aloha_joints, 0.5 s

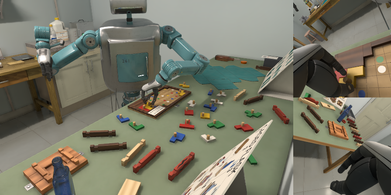R joints 7 58 49 133 73 -106 17, 380 -441 975, 0 0 -100, 100 0 0, 12, tips 15 28 125, 15 65 126, 7 43 74. L joints 72 28 -64 95 93 -76 -50, 464 37 817, -1 -3 -100, 31 95 -3, 12, tips 15 -28 125, 15 -66 126, 6 -43 73. Torso joints 201. Base. Camera 1410 -153 1310, -89 17 -43, 20 98 -3
[1.259, 0.487, -1.118, 1.660, 1.627, -1.325, -0.880, 0.12, 0.015, -0.028, 0.125, 0.015, -0.066, 0.126, 0.006, -0.043, 0.073, 0.128, 1.005, 0.851, 2.314, 1.278, -1.853, 0.290, 0.12, 0.015, 0.028, 0.125, 0.015, 0.065, 0.126, 0.007, 0.043, 0.074, 0.201, 0.000, 0.000, 0.000]

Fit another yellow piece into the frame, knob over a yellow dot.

[1.296, 0.528, -1.081, 1.694, 1.643, -1.349, -0.815, 0.13, 0.015, -0.027, 0.125, 0.015, -0.066, 0.126, 0.006, -0.043, 0.073, 0.129, 1.006, 0.850, 2.315, 1.279, -1.853, 0.292, 0.12, 0.015, 0.028, 0.124, 0.015, 0.066, 0.126, 0.006, 0.043, 0.074, 0.201, 0.000, 0.000, 0.000]
